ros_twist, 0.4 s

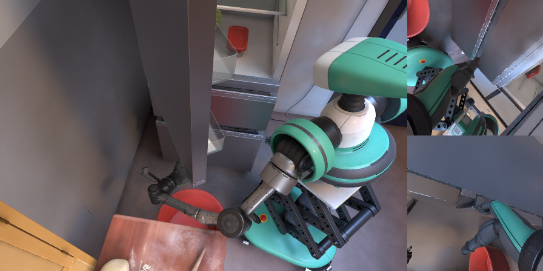R 319 -92 500, 35 93 14, 90 -30 -31, 96, tips 15 -12 123, 21 106 124, 4 106 125, -13 107 122, -28 104 102. L 377 388 778, 5 -90 43, -21 41 89, 0, tips 65 -96 79, 23 -81 105, 5 -84 111, -13 -78 106, -31 -68 91. Camera -92 711 1809, 43 -34 -83, -59 -81 2

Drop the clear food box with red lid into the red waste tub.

right_twist: {linear: {x: 0.000, y: 0.000, z: 0.000}, angular: {x: 0.00, y: 0.00, z: 0.00}}
right_gripper: {position: 0.096}
right_thumb: {thumb_x: 0.000, thumb_y: 0.000, thumb_z: 0.000}
right_index: {index_x: 0.000, index_y: 0.000, index_z: 0.000}
right_middle: {middle_x: 0.000, middle_y: 0.000, middle_z: 0.000}
right_ring: {ring_x: 0.000, ring_y: 0.000, ring_z: 0.000}
right_little: {little_x: 0.000, little_y: 0.000, little_z: 0.000}
left_twist: {linear: {x: -0.014, y: -0.143, z: -0.134}, angular: {x: 0.39, y: -0.38, z: 0.03}}
left_gripper: {position: 0.000}
left_thumb: {thumb_x: 0.000, thumb_y: 0.000, thumb_z: 0.000}
left_index: {index_x: 0.000, index_y: 0.000, index_z: 0.000}
left_middle: {middle_x: 0.000, middle_y: 0.000, middle_z: 0.000}
left_ring: {ring_x: 0.000, ring_y: 0.000, ring_z: 0.000}
left_little: {little_x: 0.000, little_y: 0.000, little_z: 0.000}
